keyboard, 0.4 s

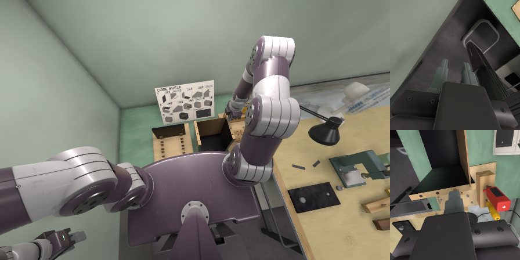R 207 742 412, 1 100 1, -18 -1 98, 0. L -394 583 -136, -1 100 -1, 77 1 64, 30. Base. Camera 1848, 0 91 42, 100 0 0

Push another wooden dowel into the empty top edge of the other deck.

R> f19 s1 L> s1
